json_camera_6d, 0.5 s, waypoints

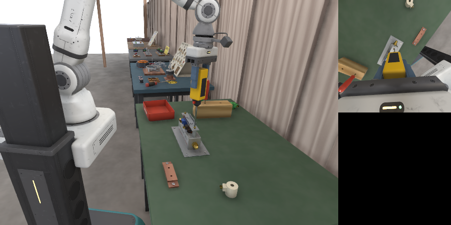R 102 -100 705, -5 92 39, -71 24 -66, 42. Base. Camera 1310, 2 -91 -41
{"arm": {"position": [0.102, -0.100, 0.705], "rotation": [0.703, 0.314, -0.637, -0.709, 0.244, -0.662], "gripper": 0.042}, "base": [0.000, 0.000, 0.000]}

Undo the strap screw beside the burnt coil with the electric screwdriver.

{"arm": {"position": [0.112, -0.120, 0.713], "rotation": [0.700, 0.307, -0.645, -0.714, 0.262, -0.650], "gripper": 0.032}, "base": [0.000, 0.000, 0.001]}
